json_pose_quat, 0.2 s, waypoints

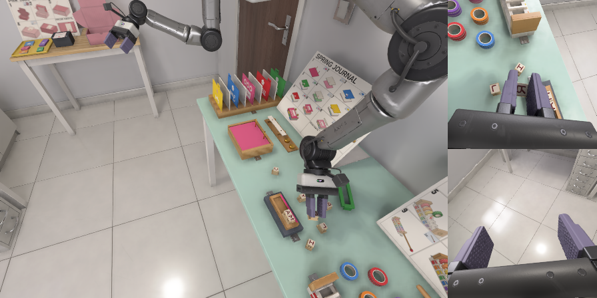R 446 -295 1081, 76 42 -50, 48 -88 -1, 94. L 139 607 884, 42 66 -62, 84 -54 0, 17. Base. Camera 487 732 1431, -32 -61 -73, -88 47 -1
{"right": {"position": [0.446, -0.295, 1.081], "rotation": [0.127, -0.840, -0.210, -0.484], "gripper": 0.094}, "left": {"position": [0.139, 0.607, 0.884], "rotation": [0.208, -0.791, -0.431, -0.381], "gripper": 0.017}, "base": [0.000, 0.000, 0.000]}

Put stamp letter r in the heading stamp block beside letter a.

{"right": {"position": [0.446, -0.296, 1.081]}, "left": {"position": [0.156, 0.579, 0.884], "rotation": [0.238, -0.753, -0.494, -0.364], "gripper": 0.000}}
